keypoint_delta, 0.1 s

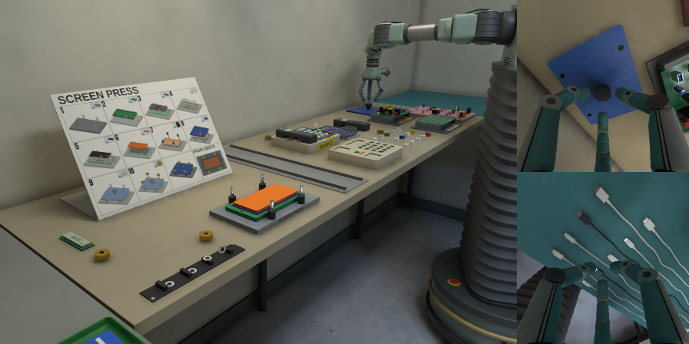R 1334 309 1935, 0 100 0, 87 0 -49, 25, tips 0 -20 147, 18 10 147, -18 10 146. L 540 363 2079, 0 100 0, 77 0 -64, 43, tips 0 29 147, 26 -15 147, -26 -15 147. Base. Camera 1229, 0 34 94, 100 0 0

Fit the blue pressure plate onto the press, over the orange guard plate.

R500500500496500502504500498t500501500i500499500m500500500 L499519501506500496499500502t500500500i500500500m500500500 B500500500
